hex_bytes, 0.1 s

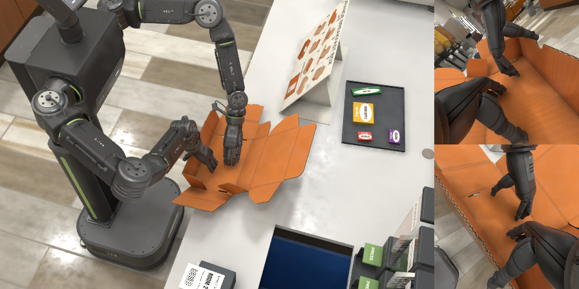R -110 1394 881, -34 94 3, 94 34 -8, 81, tips 11 -9 104, 18 88 105, 3 90 105, -11 90 102, -24 88 86. L -4 1409 931, 0 100 -4, 17 4 98, 81, tips 16 8 103, 18 -89 104, 4 -89 105, -11 -90 102, -24 -88 86. Base. Camera 2323, -3 83 56, 100 3 0

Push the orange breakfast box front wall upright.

7F58267F98008008003498008008008008008008008008008008008008008008007F87FE8058008008000008008008008008008008027E8802800800800800800800800800800
